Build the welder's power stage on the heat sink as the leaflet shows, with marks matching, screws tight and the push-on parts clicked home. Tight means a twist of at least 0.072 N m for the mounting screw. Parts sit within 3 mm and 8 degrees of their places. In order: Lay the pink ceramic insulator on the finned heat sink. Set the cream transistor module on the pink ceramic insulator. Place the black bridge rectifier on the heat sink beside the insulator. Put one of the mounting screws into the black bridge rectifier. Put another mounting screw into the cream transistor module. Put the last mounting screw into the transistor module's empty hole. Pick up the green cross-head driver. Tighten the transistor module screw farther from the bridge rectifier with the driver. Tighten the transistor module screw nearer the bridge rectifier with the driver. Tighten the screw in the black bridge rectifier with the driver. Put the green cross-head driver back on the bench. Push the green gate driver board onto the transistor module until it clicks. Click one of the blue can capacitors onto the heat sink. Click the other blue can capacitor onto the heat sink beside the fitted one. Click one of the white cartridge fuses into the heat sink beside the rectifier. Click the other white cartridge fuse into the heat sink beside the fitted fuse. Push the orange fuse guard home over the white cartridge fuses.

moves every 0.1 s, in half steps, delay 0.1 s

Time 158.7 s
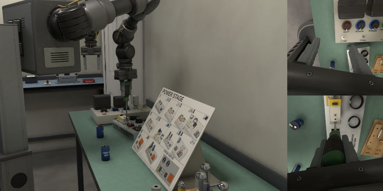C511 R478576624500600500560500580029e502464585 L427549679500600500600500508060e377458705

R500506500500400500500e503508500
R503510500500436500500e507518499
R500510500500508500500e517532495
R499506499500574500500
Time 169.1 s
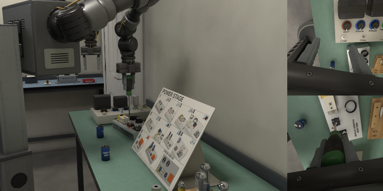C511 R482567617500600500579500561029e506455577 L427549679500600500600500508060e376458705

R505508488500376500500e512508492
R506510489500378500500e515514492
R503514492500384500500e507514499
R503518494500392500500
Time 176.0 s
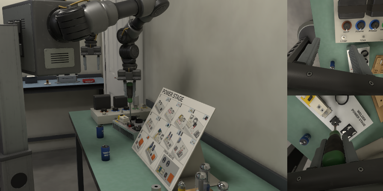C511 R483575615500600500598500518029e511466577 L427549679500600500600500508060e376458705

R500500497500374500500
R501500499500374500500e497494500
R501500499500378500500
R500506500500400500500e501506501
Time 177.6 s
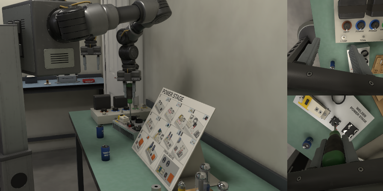C511 R483577615501600500593499464029e516477574 L427549679500600500600500508060e376458705

R501506501501626501500
R500506500501626501500e504510496
R500506500501628501500
R500506500501626501500
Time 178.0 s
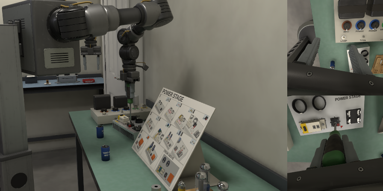C511 R483577615501600500547499412029e517479574 L427549679500600500600500508060e376458705

R500506500501626501500
R501506501501628501500e507522493
R500506500501628501500e504514496
R500506500503626500500e500498500
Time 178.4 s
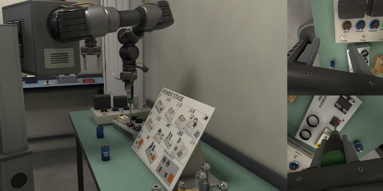C511 R484577615500600499457500410029e518482573 L427549679500600500600500508060e376458705

R500506500501626499500
R500506500500626500500
R500506500501626501500e506512495
R501506499501626501500
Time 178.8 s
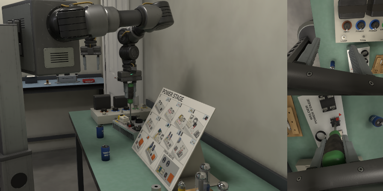C511 R483577615501600499405501469029e518483573 L427549679500600500600500508060e377458705

R501506499501620501500e503506494
R500506500500582500500
hold
R500506500
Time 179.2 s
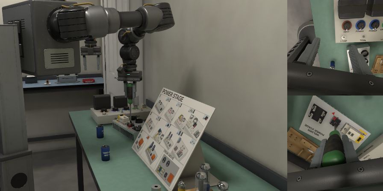C511 R484577615500600500405500531029e518483572 L427549679500600500600500508060e376459705

hold
hold
R501498499503482500500
R500492500501458499500
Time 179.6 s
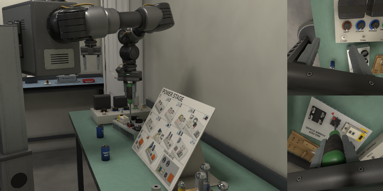C511 R483577615500600500406500534029e518483572 L427549679500600500600500508060e376458705

R501490501500422500500
R500492503500396500500
R499498501500380500500
R497500500500376500500e493476507
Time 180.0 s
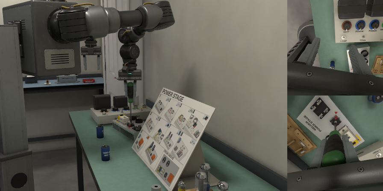C511 R484576615500600500402500481029e518481572 L427549679500600500600500508060e376458705

R500500500499374499500
R500498500500374500500
R499498501500374500500
R500498500500374500500e491476505
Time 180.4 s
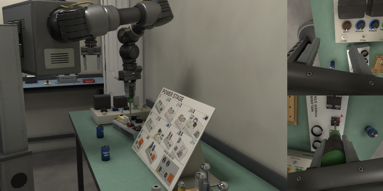C511 R483576615500600500448500414029e516477573 L427549679500600500600500508060e376458705

R497500500500374500500
R499500499500374500500
R499500499500374500500e490478507
R500498500500374500500
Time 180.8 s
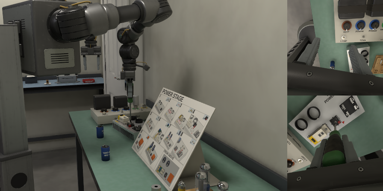C511 R483576615500600500519500402029e515474575 L427549679500600500600500508060e376458705

R500498500501374499500
R499500499500374500500
R499500499500374500500e487476506
R499498499500374500500
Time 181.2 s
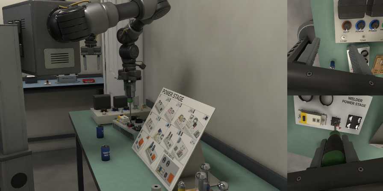C511 R483576615500600500590500457029e512469576 L427549679500600500600500508060e376458705

R499498499500374500500
R499498499500374500500
R499500499500374500500e485478508
R500500497500374500500e497494503
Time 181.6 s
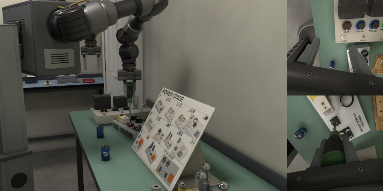C511 R483576615500600500596500528029e510466577 L427549679500600500600500508060e376458705

R501498499500374500500
R501500499500380500500
R504506499500400500500e503512500
R500512500500438500500
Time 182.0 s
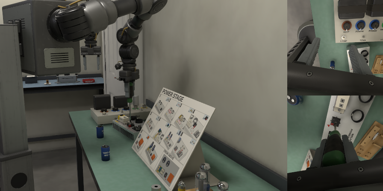C511 R483576615500600500536500593029e510464578 L427549679500600500600500508060e376458705

R500512500500508500500
R499506501500574500500
R499506501500612500500
R499506501501624501500
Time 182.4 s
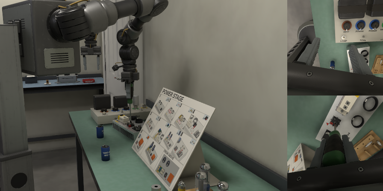C511 R483577615501600500548500588029e511468577 L427549679500600500600500508060e376458705

R500506500501626501500
R500506500501628501500
R500506500501628501500
R499506501501626501500e510524493
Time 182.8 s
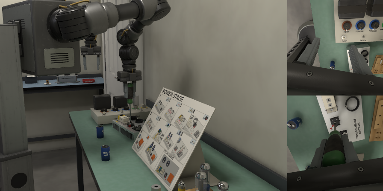C511 R483577615501600500594500535029e514472576 L427549679500600500600500508060e376458705

R499506501501626501500
R499506501501626501500
R500506500501628501500
R501506501501626501500e510526493
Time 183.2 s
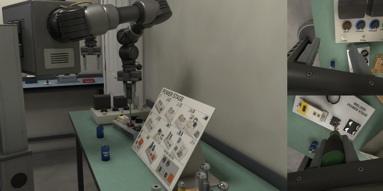C511 R483577615501600500584499446029e516477574 L427549679500600500600500508060e376458705

R501506501501626501500e504510496
R501506501501626501500
R500506500503628500500
R500506500501626499500e507522496
